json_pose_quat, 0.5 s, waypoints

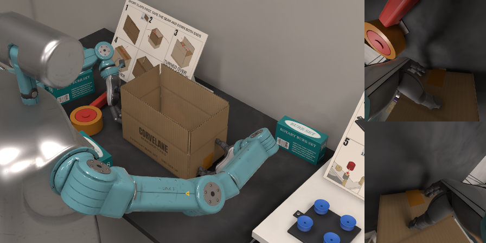R 567 -88 853, 12 95 -30, -69 -14 -71, 84, tips 18 -2 125, 21 98 125, 5 96 125. L 523 248 854, 36 -88 -30, 70 4 72, 85, tips 18 3 125, 21 -98 126, 5 -97 125. Base. Camera -268 -963 1984, 49 60 -64, 77 -64 0
{"right": {"position": [0.567, -0.088, 0.853], "rotation": [0.562, -0.735, 0.335, 0.177], "gripper": 0.084, "thumb": [0.018, -0.002, 0.125], "index": [0.021, 0.098, 0.125], "middle": [0.005, 0.096, 0.125]}, "left": {"position": [0.523, 0.248, 0.854], "rotation": [0.583, 0.687, 0.423, -0.098], "gripper": 0.085, "thumb": [0.018, 0.003, 0.125], "index": [0.021, -0.098, 0.126], "middle": [0.005, -0.097, 0.125]}, "base": [0.000, 0.000, 0.000]}

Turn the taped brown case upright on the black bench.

{"right": {"position": [0.568, -0.102, 0.855], "rotation": [0.562, -0.736, 0.332, 0.179], "thumb": [0.015, -0.001, 0.126], "index": [0.021, 0.094, 0.126], "middle": [0.004, 0.097, 0.126]}, "left": {"position": [0.521, 0.263, 0.855], "rotation": [0.583, 0.687, 0.421, -0.100], "gripper": 0.088, "thumb": [0.014, 0.005, 0.124], "index": [0.021, -0.097, 0.126], "middle": [0.004, -0.098, 0.125]}}
